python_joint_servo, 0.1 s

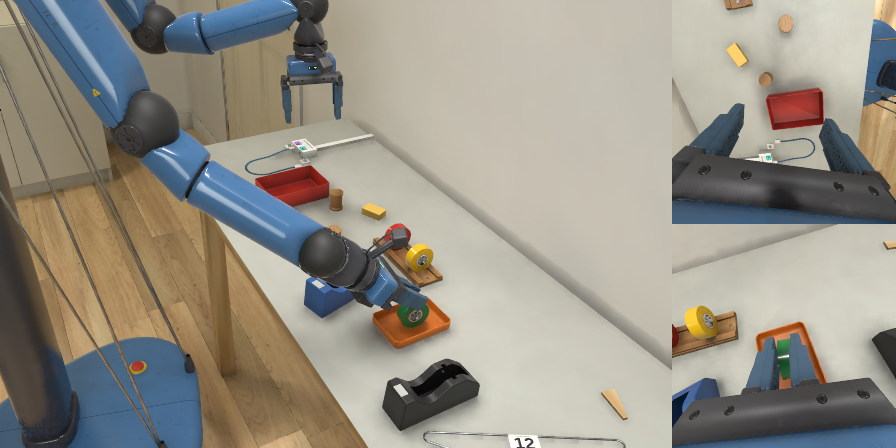R joints 26 22 40 60 -30 101, 644 -385 868, 78 10 -62, 13 -99 0, 18. L joints -20 24 84 1 -106 106, 552 41 1034, 3 -3 -100, -100 7 -3, 94. Torso joints 845. Base. Camera 296 -1162 1578, 21 80 -56, 97 -24 2
right.servo_j([0.456, 0.386, 0.704, 1.050, -0.524, 1.760])
right.gripper.move(0.018)
left.servo_j([-0.345, 0.419, 1.472, 0.023, -1.850, 1.857])
left.gripper.move(0.094)
torso.move(0.845)
base.move(0.000, 0.000, 0.000)

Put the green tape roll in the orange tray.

right.servo_j([0.457, 0.392, 0.689, 1.064, -0.521, 1.744])
right.gripper.move(0.041)
left.servo_j([-0.345, 0.420, 1.469, 0.023, -1.849, 1.856])
